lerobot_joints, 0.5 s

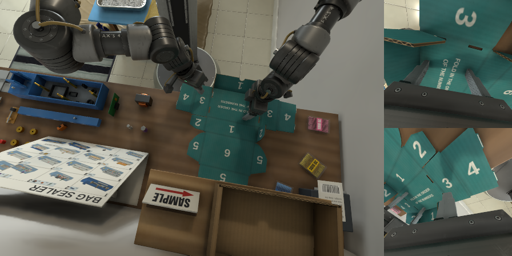R joints 87 17 -101 111 -59 -18 49, 476 -16 833, 18 35 -92, -73 -58 -36, 0. L joints 89 19 -110 77 -65 11 34, 575 154 796, -6 -14 -99, 90 -43 1, 84. Torso joints 683. Base. Camera 781 -104 1456, -26 3 -97, 23 97 -3
{"right_j1.pos": 86.7, "right_j2.pos": 17.4, "right_j3.pos": -101.2, "right_j4.pos": 111.2, "right_j5.pos": -58.8, "right_j6.pos": -18.2, "right_j7.pos": 48.5, "right_grip.pos": 0, "left_j1.pos": 89.4, "left_j2.pos": 19.1, "left_j3.pos": -109.8, "left_j4.pos": 77.4, "left_j5.pos": -65.0, "left_j6.pos": 11.0, "left_j7.pos": 34.3, "left_grip.pos": 77, "t1.pos": 683.3, "forward.pos": 0.0, "left.pos": 0.0, "turn_left.pos": 0.0}

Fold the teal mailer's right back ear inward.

{"right_j1.pos": 88.3, "right_j2.pos": 23.8, "right_j3.pos": -106.0, "right_j4.pos": 97.2, "right_j5.pos": -53.8, "right_j6.pos": -6.6, "right_j7.pos": 10.3, "right_grip.pos": 0, "left_j1.pos": 87.5, "left_j2.pos": 29.4, "left_j3.pos": -106.6, "left_j4.pos": 93.7, "left_j5.pos": -54.9, "left_j6.pos": -4.9, "left_j7.pos": 36.1, "left_grip.pos": 77, "t1.pos": 680.5, "forward.pos": 0.0, "left.pos": 0.0, "turn_left.pos": 0.0}
